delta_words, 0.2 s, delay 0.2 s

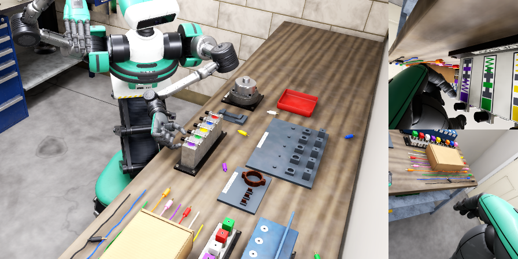R -316 505 1176, 0 100 0, 27 0 -96, 96, tips 15 -12 123, 21 106 124, 4 106 125, -13 107 122, -28 104 102. L 8 767 1039, 69 -30 -66, 30 -71 64, 17, tips 15 -25 124, 15 -70 125, 7 -43 71, -10 -41 63, -22 -40 56. Base. Camera 1744, 4 57 82, 100 -7 0

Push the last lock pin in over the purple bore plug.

R right 0t500500500 L left 39 up 37 away 19 open 15t500510500i500491500m500500503r500500502l501500503 B500500500
